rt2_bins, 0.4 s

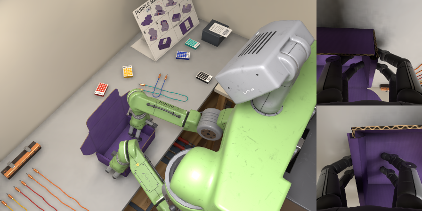R 489 -111 798, 1 -1 -100, -4 100 -1, 50, tips 19 -33 146, 18 34 147, -18 33 147, -18 -33 147. L 467 98 817, 37 2 -93, -5 100 0, 25, tips 18 18 144, 18 -23 145, -18 -18 145, -18 16 144. Base. Camera 1 453 2043, 33 -48 -81, -83 -56 0

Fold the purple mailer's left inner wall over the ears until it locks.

0 128 128 128 128 128 128 146 128 128 128 128 127 128 128 128 128 128 128 128 128 130 129 125 127 127 244 128 124 127 128 134 127 128 134 126 128 122 126 128 128 128
